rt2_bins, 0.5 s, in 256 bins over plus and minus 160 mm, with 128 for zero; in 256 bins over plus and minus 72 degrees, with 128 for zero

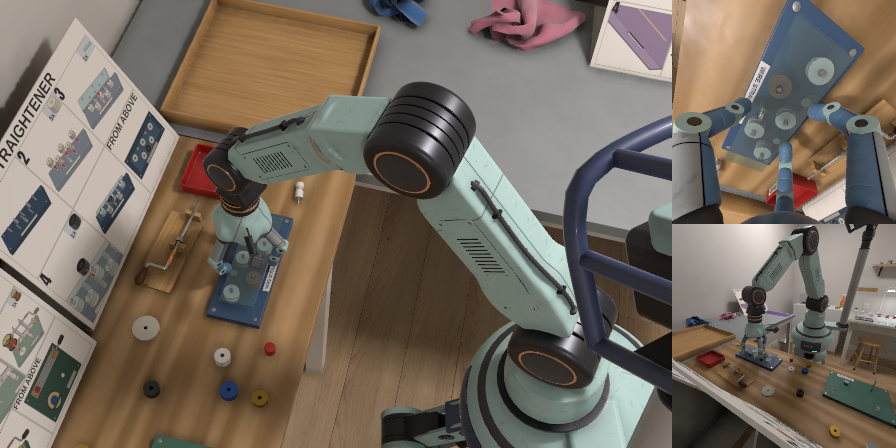R 411 -240 44, 1 0 -100, 97 -24 1, 66, tips 0 -48 146, 31 21 146, -31 21 146. Base. Camera 327 500 1242, -5 -55 -83, -100 2 4

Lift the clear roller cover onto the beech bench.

0 140 146 160 128 128 126 163 128 128 128 129 127 128 127 126 128 128 128 128
